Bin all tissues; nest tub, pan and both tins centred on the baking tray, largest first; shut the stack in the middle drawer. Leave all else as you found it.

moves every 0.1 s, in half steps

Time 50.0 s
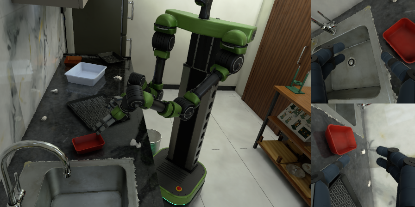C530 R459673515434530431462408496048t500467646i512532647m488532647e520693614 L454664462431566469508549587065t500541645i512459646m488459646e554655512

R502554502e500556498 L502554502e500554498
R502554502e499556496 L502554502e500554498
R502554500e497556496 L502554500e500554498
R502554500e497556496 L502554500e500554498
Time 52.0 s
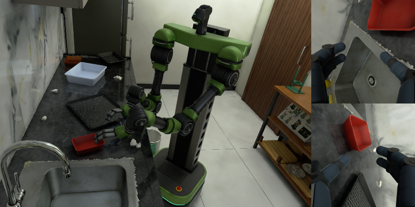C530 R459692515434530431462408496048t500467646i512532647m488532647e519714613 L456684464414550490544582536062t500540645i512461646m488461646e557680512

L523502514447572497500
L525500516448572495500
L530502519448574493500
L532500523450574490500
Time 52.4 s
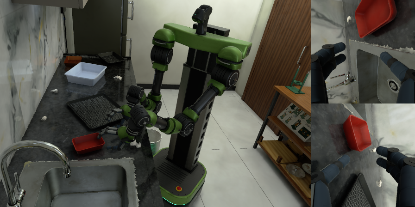C530 R459692515434530431462408496048t500467646i512532647m488532647e519714613 L460685466415552507552586497062t500540645i512461646m488461646e558680511

L535500527452574490500
L537500528451574488500
L540500532453576488500
L542498533453576486500
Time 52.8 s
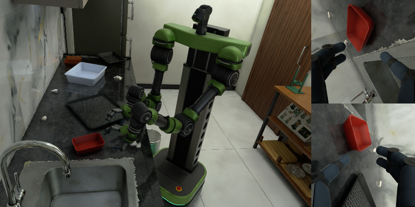C530 R459692515434530431462408496048t500467646i512532647m488532647e519714613 L465685471425561526546576453062t500540645i512461646m488461646e558681512

L545498537453576484500
L547498541453576484500
L548500545452574482500
L550500546454574481500
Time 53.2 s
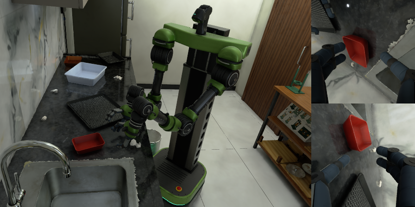C530 R459692515434530431462408496048t500467646i512532647m488532647e519714613 L473685477444575536524556421062t500540645i512461646m488461646e557682514

L553500548454574479500
L553500552454574479500
L556502553454574477500
L556504557454574477500
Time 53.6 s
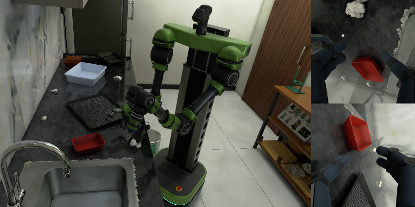C530 R459692515434530431462408496048t500467646i512532647m488532647e519714613 L483686486471591531488528405062t500540645i512461646m488461646e557686520

L556506557451572476500
L556510557451572476500
L554522556451570474500
L547532551453566473500
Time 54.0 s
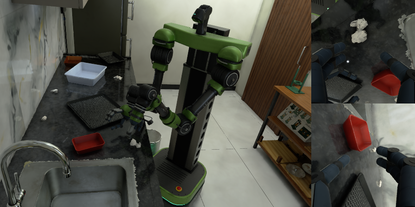C530 R459692515434530431462408496048t500467646i512532647m488532647e519714613 L492688494492599512453507412062t500540645i512461646m488461646e559692529

L532530535464546480500
L517518519480526489500
hold
hold
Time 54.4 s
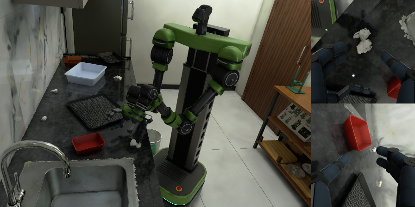C530 R459692515434530431462408496048t500467646i512532647m488532647e519714613 L496692497500600500440500420062t500540645i512461646m488461646e563696536

hold
hold
L500530502500488500500t500497500i500502500m500502500
L498558502500476500500t500494500i500505500m500505500
L498574502500474500500t500498500i500502500m500502500
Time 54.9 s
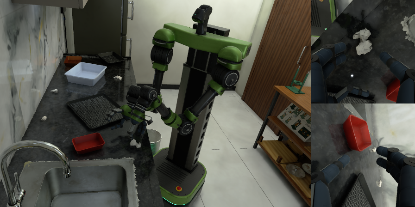C530 R459692515434530431462408496048t500467646i512532647m488532647e519714613 L495695497500600500444500417058t500538645i512462647m488462647e564697537

L500566502500482500500
L500556502t500501500i500501500m500501500
L502550502t500496500i500504500m500504500
L502534502t500495500i500505500m500505500
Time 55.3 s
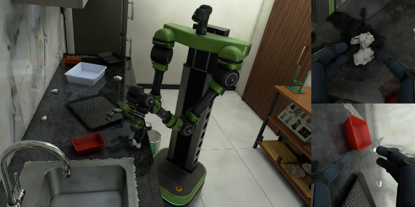C530 R459692515434530431462408496048t500467646i512532647m488532647e519714613 L495706498500600500450500413055t500536645i512464647m488464647e568701539

Li500505500m500505500
L502506500t500495500i500505500m500505500
Lt500495500i500505500m500505500
Li500505500m500505500
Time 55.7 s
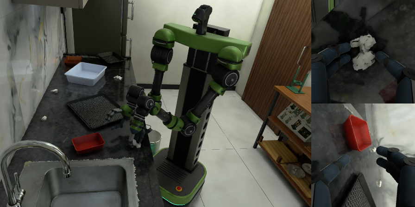C530 R459692515434530431462408496048t500467646i512532647m488532647e519714613 L495708498500600500450500413044t500531645i512469647m488470647e570701539

Lt500496500i500505500m500505500
Lt500496500i500505500m500505500
Lt500496500i500505500m500505500
Lt500496500i500505500m500505500
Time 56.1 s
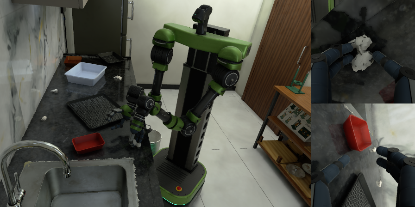C530 R459692515434530431462408496048t500467646i512532647m488532647e519714613 L495708497500600500450500413033t500525645i512475647m488476647e570701539

Lt500496500i500505500m500505500
Lt500496500i500505500m500505500
Lt500496500i500505500m500505500
Lt500496500i500505500m500505500
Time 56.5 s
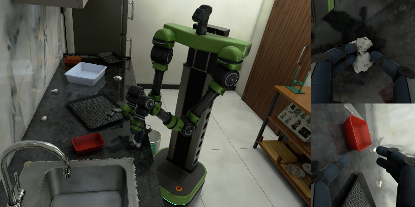C530 R459692515434530431462408496048t500467646i512532647m488532647e519714613 L495708497500600500450500413023t500521645i512481647m488481647e570701539

Lt500496500i500505500m500505500
Lt500496500i500505500m500505500
Lt500495500i500505500m500506500
Lt500495500i500505500m500506500
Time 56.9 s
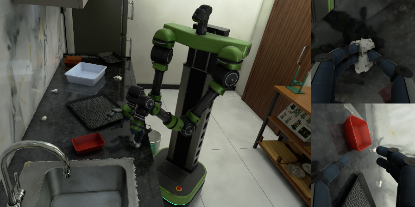C530 R459692515434530431462408496048t500467646i512532647m488532647e519714613 L495708498500600500450500413014t500517645i512486647m488485647e570701539

Lt500495500i500505500m500506500
Lt500495500i500506500m500507499
Lt500494500i500506500m500507499
Lt500494499i500506499m500507499
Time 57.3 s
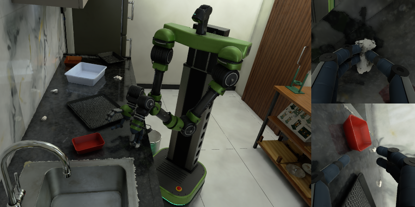C530 R459692515434530431462408496048t500467646i512532647m488532647e519714613 L495708497500600500450500413005t500512646i512491647m488490647e570701539

L502500502t500493499i500507499m500507499
Lt500493499i500507499m500507499
Lt500498499m500508499
Lt500496499i500503499m500504499
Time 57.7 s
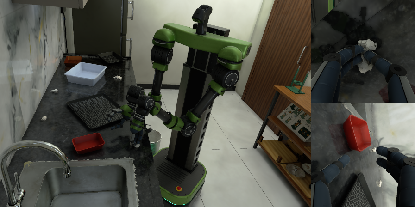C530 R459692515434530431462408496048t500467646i512532647m488532647e519714613 L495708497500600500450500413000t500511647i512495648m488492648e569701539

Lt500486494i500510495m500511495
Lt500476488i500517491m500518491
L502494500t500471483i500522488m500523487
L502458502
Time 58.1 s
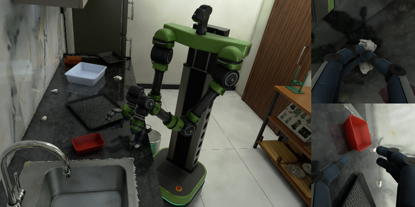C530 R459692515434530431462408496048t500467646i512532647m488532647e519714613 L495708497500600500450500413000t500508645i512496647m488494647e569701539

L502420502
L502422502
L502450502
hold
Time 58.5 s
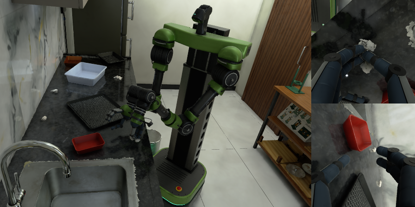C530 R459692515434530431462408496048t500467646i512532647m488532647e519714613 L495698498500600500450500413000t500507645i512495647m488495647e565698537

hold
hold
hold
L545510527503490508500
L588522554509482515500
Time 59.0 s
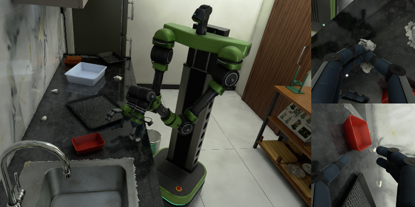C530 R459692515434530431462408496048t500467646i512532647m488532647e519714613 L496697498499600501451500413000t500507645i512495648m488495647e565698538

L622540575511476518500
L631552581512474520500
L627570582509476517500t500475485
R505498493503502504500t500499500i500501500m500501500 L619584581507478515500
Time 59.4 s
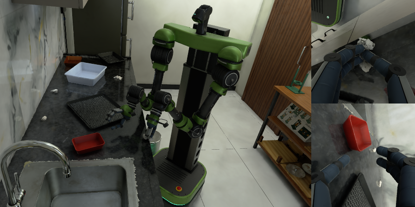C530 R459692515434530431462408496048t500467646i512532647m488532647e519714613 L515705510488599505463500407000t500507645i512495648m488495647e586709547

R527494455512510520500 L611596579504480513500
R553490408521520541500 L602604578504482513500i500522487
R575484368534524557500 L598608577502484514500
R582478346541526564500 L598610577503484516500
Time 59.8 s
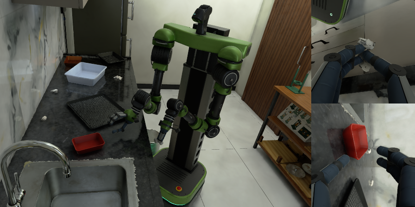C530 R464691504424525439477403489049t500466646i512532647m488532647e519712603 L532721523480598506474500404000t500507645i512495648m488495647e617714558

R568476340553518560500 L596610579503484518500
R546476340562510552500 L597610583503484520500
R502482358571494539500 L596608585503484520500
R458488381575480524500 L591600582505486519500
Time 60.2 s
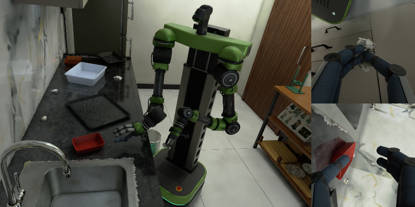C530 R472688478414517452505409459049t500466646i512532647m488532647e523702575 L548739535469595505483499402000t500507645i512495648m488495647e650706563

R412494424576466507500 L567572558505490515500
R378498462574456494500
R354502502568450484500
R341504533565446479500 L501502506
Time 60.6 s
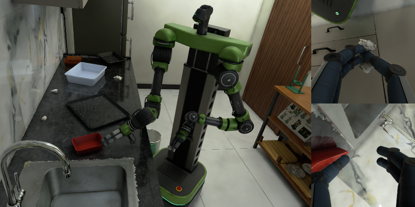C530 R456688468425538446518433428049t500466646i512532647m488532647e514692562 L556748542463593505487500401000t500507645i512495648m488495647e665699557

R338502560559446478500
R341502578555448479500
R345502591550452481500
R351502600546456482500
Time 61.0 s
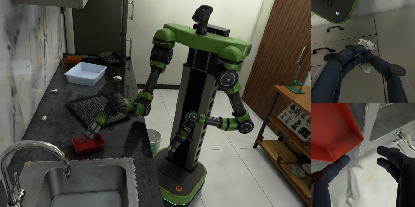C530 R430689479448564444534455417049t500466646i512532647m488532647e497689564 L556748542463593505487500401000t500507645i512495648m488495647e665699557

R356500609542460485500
R361500617540462485500
R368498622536466488500
R373498625534470488500
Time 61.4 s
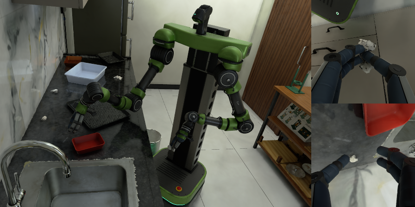C530 R408690497466580450549470418049t500466646i512532647m488532647e481685568 L556748542463593505487500401000t500507645i512495648m488495647e665699557

R378498630533474490500
R383498635533476490500
R388496639531478493500
R394496642529482493500
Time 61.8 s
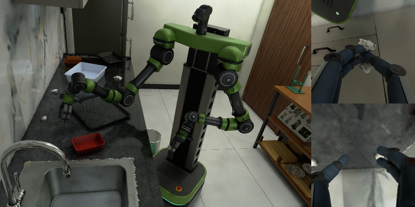C530 R389690519477590462559481421049t500466646i512532647m488532647e469680575 L556748542463593505487500401000t500507645i512495648m488495647e665699557

R398494643528486495500
R403494646528488495500
R408494649528492495500
R412496651528494495500
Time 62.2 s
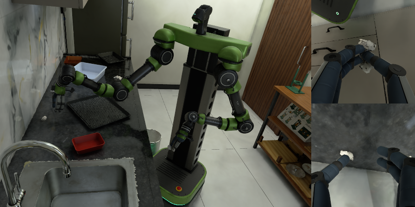C530 R373690542483595474564491424049t500466646i512532647m488532647e459675583 L556748542463593505487500401000t500507645i512495648m488495647e665699557

R414494654526498498500
R419494656526500498500
R423494657524502498500
R427494658524506498500
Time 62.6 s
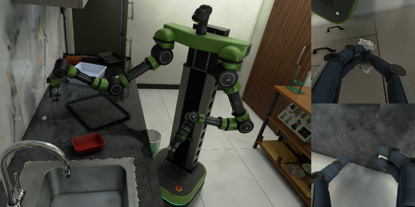C530 R359689568486598488565500424049t500466646i512532647m488532647e451671591 L556748542463593505487500401000t500507645i512495648m488495647e665699557

R430494662522510498500
R434496663522512498500
R439496665522516498500
R445500665522520498500
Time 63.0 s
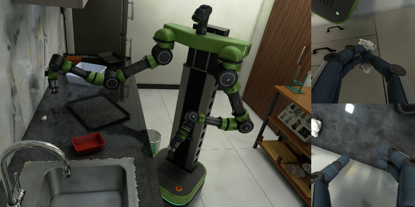C530 R348689594488599501560508421049t500466646i512532647m488532647e444665601 L556748542463593505487500401000t500507645i512495648m488495647e665699557

R449508665524528498500
R457516655524530498500
R472516610518524499500
R488508561
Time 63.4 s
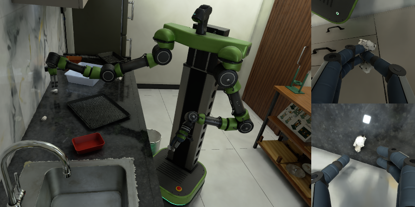C530 R341691620491598515548517414049t500466646i512532647m488532647e438656609 L556748543463593505487500401000t500507645i512495648m488495647e665699557

R497502521
hold
hold
hold
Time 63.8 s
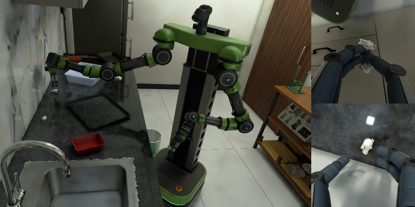C530 R340692622491598517546519413049t500466646i512532647m488532647e438655610 L556748542463593505487500401000t500507645i512495648m488495647e665699557

hold
hold
L500500502
hold
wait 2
